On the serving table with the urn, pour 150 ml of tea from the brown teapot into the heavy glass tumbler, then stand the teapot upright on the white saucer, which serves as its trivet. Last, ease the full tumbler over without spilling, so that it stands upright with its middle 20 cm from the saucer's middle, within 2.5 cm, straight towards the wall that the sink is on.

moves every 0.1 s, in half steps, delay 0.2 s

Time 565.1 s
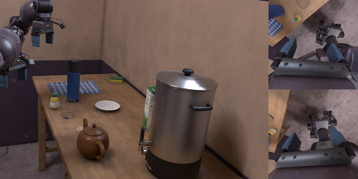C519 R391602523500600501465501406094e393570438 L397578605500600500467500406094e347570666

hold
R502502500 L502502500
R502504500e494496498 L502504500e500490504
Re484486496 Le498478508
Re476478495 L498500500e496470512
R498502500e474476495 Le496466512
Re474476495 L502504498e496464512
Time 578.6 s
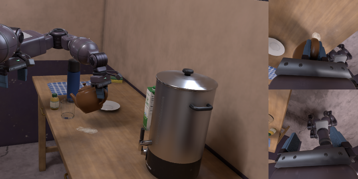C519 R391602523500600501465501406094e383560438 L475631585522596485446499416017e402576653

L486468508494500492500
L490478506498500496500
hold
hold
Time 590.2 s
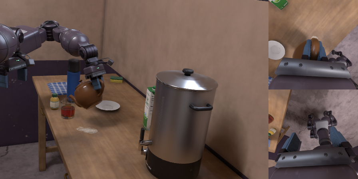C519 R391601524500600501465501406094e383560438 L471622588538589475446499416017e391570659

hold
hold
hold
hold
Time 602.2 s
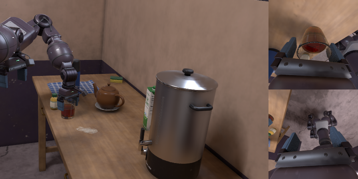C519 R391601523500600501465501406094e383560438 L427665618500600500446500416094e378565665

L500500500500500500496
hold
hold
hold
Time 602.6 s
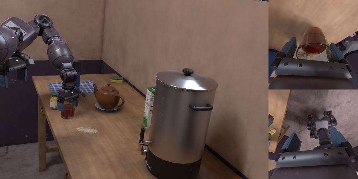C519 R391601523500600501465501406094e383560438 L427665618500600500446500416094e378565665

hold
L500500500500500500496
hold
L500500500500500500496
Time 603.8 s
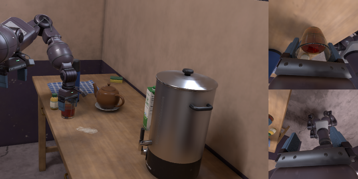C519 R391602523500600501465501406094e383560438 L427665618500600500446500416079e378565665

L502494500
L502484500
L510468498
L522456499
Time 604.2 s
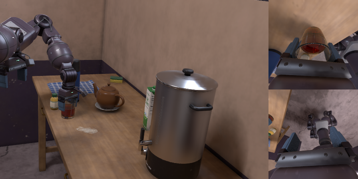C519 R391602523500600501465501406094e383560438 L427665618500600500446500416079e378565665

L546450497
L568458496
L590470494
L602482494
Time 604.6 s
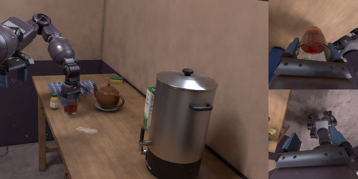C519 R391601523500600501465501406094e383560438 L435655617500600500446500416079e378565665

L608490493
L610496491
L610498493502500498500e573548464
L612498493e573544456
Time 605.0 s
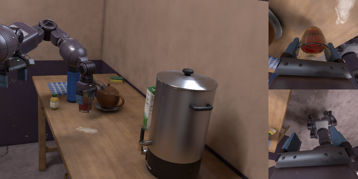C519 R391601524500600501465501406094e383560438 L454652616499600499446499416079e388572662

L612498493e569544452
L608502493e571548444
L598512494e565544442
L586522494e557540441
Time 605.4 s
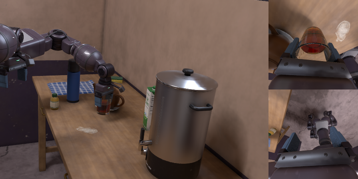C519 R391601523500600501465501406094e383560438 L481653614499600500446499416079e407585650

L562530495
L538532497
L518528500
L508520500
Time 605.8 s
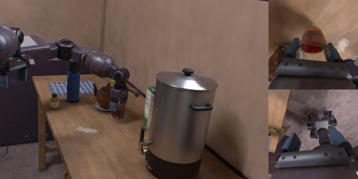C519 R391601523500600501465501406094e383560438 L497658613499600499446499416079e417593639

hold
hold
hold
hold
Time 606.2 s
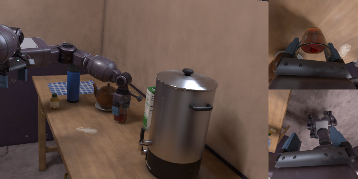C519 R391601523500600501465501406094e383560438 L498662613500600500446500416079e418595638

hold
L498500500
hold
hold
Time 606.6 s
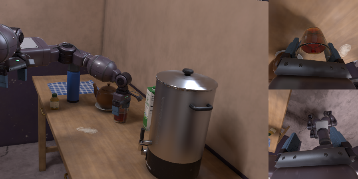C519 R391602523500600501465501406094e383560438 L498662613500600500446500416079e418595638

hold
L500500500
L500504500
L500506500
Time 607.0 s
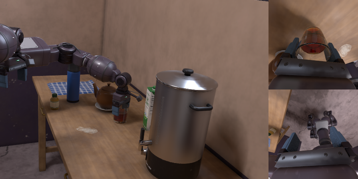C519 R391601523500600501465501406094e383560438 L498663613500600500446500416079e418595638

L500506500
L500506500
L498506500
L498506500
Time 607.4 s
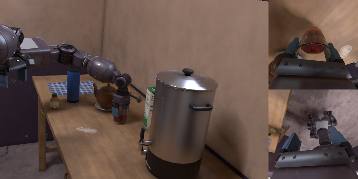C519 R391601523500600501465501406094e383560438 L498665613500600500446500416079e418596638

L500508500
L500496500
hold
hold
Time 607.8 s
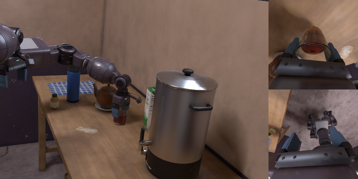C519 R391601523500600501465501406094e383560438 L498665613500600499446499416079e418596638

hold
hold
hold
L500500500500500500515
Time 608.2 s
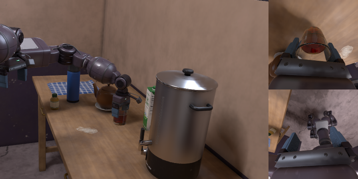C519 R391601523500600501465501406094e383560438 L498665613500600500446500416079e418596638

hold
hold
R500500500
hold
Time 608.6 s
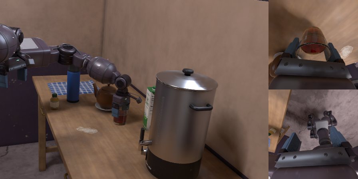C519 R391601523500600501465501406094e383560438 L498665613500600500446500416079e418596638

hold
L500498500
L500488500
L500474500
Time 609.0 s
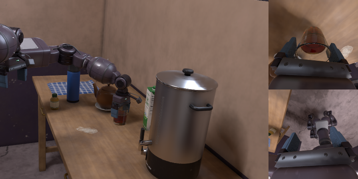C519 R391601523500600501465501406094e383560438 L498665613500600500446500416094e418596638

L500456500
L500438500
L500420500
L500410500
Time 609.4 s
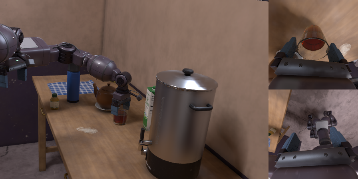C519 R391601523500600501465501406094e383560438 L498658613500600500446500416094e417592639

L500410500
L498422500e496466502
L500444500
L500466500
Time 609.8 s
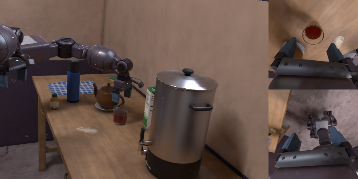C519 R391601523500600501465501406094e383560438 L498639613500600500446500416094e416585640

L500484500
hold
hold
hold
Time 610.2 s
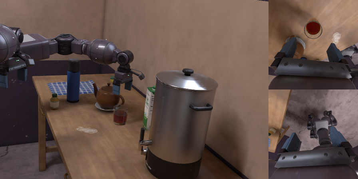C519 R391602523500600501465501406094e383560438 L498633613500600500446500416094e416583640

hold
hold
hold
hold
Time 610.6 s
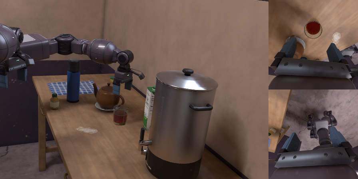C519 R391601523500600501465501406094e383560438 L498633613500600500446500416094e416583640

hold
hold
hold
hold
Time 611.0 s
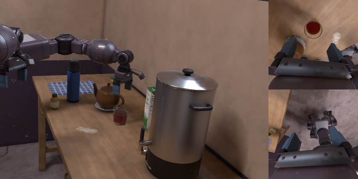C519 R391601523500600501465501406094e383560438 L498633613500600500446500416094e416583640

hold
hold
hold
hold
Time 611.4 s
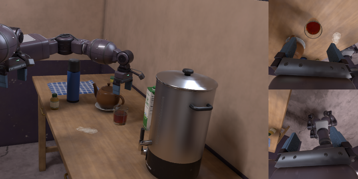C519 R391601523500600501465501406094e383560438 L498633613500600500446500416094e416583640

hold
hold
hold
hold
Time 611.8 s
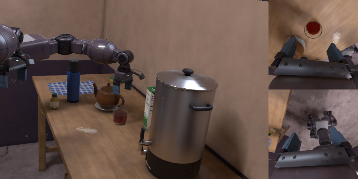C519 R391601523500600501465501406094e383560438 L498633613500600500446500416094e416583640

done
